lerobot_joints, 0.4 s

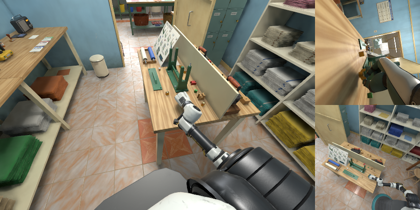R joints -8 30 101 -23 -34 16, 480 -458 31, 40 -60 -69, 91 20 35, 0, tips 15 38 124, 16 56 125, 7 45 63, -10 43 56, -22 41 51. Torso joints 354. Base. Head -29 47. Camera 75 -43 613, 57 -32 -75, -48 -88 1
{"j1.pos": -8.2, "j2.pos": 30.4, "j3.pos": 101.4, "j4.pos": -22.7, "j5.pos": -33.9, "j6.pos": 15.6, "grip.pos": 0, "thumb_x.pos": 15.1, "thumb_y.pos": 37.5, "thumb_z.pos": 123.9, "index_x.pos": 16.1, "index_y.pos": 55.8, "index_z.pos": 124.8, "middle_x.pos": 6.6, "middle_y.pos": 45.2, "middle_z.pos": 62.7, "ring_x.pos": -10.1, "ring_y.pos": 43.2, "ring_z.pos": 55.5, "little_x.pos": -21.7, "little_y.pos": 41.3, "little_z.pos": 50.8, "t1.pos": 354.2, "forward.pos": 0.0, "left.pos": 0.0, "turn_left.pos": 0.0, "pan.pos": -28.6, "tilt.pos": 47.1}

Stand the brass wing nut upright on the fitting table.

{"j1.pos": -8.4, "j2.pos": 29.9, "j3.pos": 100.3, "j4.pos": -25.7, "j5.pos": -32.4, "j6.pos": 17.4, "grip.pos": 0, "thumb_x.pos": 16.1, "thumb_y.pos": 47.0, "thumb_z.pos": 120.5, "index_x.pos": 17.5, "index_y.pos": 45.8, "index_z.pos": 121.0, "middle_x.pos": 6.5, "middle_y.pos": 45.1, "middle_z.pos": 62.5, "ring_x.pos": -10.2, "ring_y.pos": 43.5, "ring_z.pos": 55.2, "little_x.pos": -21.2, "little_y.pos": 41.1, "little_z.pos": 51.5, "t1.pos": 354.2, "forward.pos": 0.0, "left.pos": 0.0, "turn_left.pos": 0.0, "pan.pos": -28.5, "tilt.pos": 47.1}
